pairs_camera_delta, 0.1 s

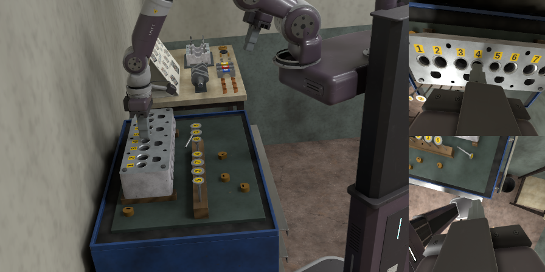R 147 -296 1471, -28 91 30, -44 -40 80, 0. L -173 -7 1281, 4 88 48, 6 -48 87, 0. Base. Camera 736, -8 -87 -48

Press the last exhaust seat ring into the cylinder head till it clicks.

R: position x=-1 y=+0 z=+0 | L: position x=-1 y=+11 z=+6 rotation rx=+0.1 ry=+0.7 rz=-1.4 grip=+1 | base forward=+0 left=+0 turn_left=+0.0
